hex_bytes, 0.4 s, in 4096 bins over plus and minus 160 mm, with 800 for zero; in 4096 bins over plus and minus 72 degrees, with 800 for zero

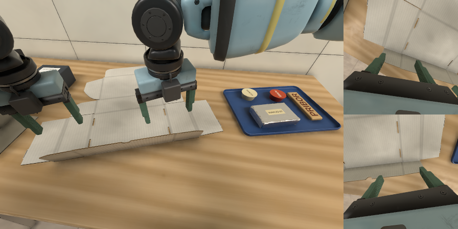R -8 267 277, 4 100 8, 94 -7 32, 98. L -270 278 248, 2 100 5, 94 -3 34, 80. Base. Head -10 45. Camera 1203, 0 71 71, 100 0 0

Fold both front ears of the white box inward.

7189D885D8297A0D131C76D46298408267EB2D946C800800800800800
